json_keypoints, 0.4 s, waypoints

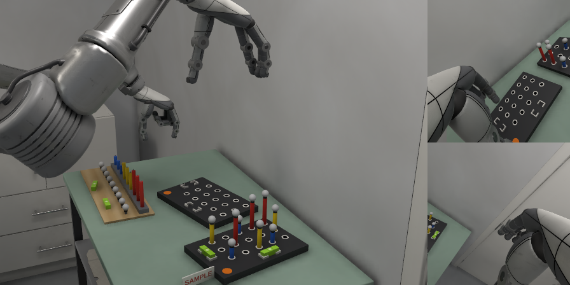R 538 -426 564, 0 0 -100, 100 0 0, 104, tips 9 -10 133, 25 112 135, 7 113 135, -11 113 131. L 611 168 241, 1 0 -100, -99 13 -1, 44, tips 12 -8 134, 16 -90 135, 6 -47 81, -11 -43 71. Base. Camera 148 -1282 792, 37 86 -36, 92 -40 0
{"right": {"points": [538.4, -426.5, 684.2, 476.3, -426.3, 564.3, 600.0, -426.2, 564.0], "thumb": [8.8, -10.0, 133.1], "index": [24.9, 112.2, 134.9], "middle": [6.5, 112.7, 135.3], "ring": [-11.4, 113.1, 131.3]}, "left": {"points": [610.0, 168.2, 360.7, 579.0, 172.1, 240.5, 642.4, 164.1, 240.9], "thumb": [11.7, -8.4, 134.0], "index": [16.3, -90.1, 135.4], "middle": [6.5, -46.9, 80.6], "ring": [-10.8, -43.1, 71.3]}, "base": [0.0, 0.0, 0.000]}

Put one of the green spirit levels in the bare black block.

{"right": {"points": [538.5, -426.7, 684.0, 476.4, -426.7, 564.1, 600.1, -426.6, 563.9]}, "left": {"points": [561.3, 236.7, 309.3, 541.6, 241.7, 189.3, 581.5, 231.8, 189.4], "thumb": [14.2, -23.6, 133.9], "index": [16.3, -72.2, 135.4], "middle": [6.6, -47.2, 81.2], "ring": [-10.7, -43.1, 71.2]}, "base": [-0.2, -0.7, -0.001]}
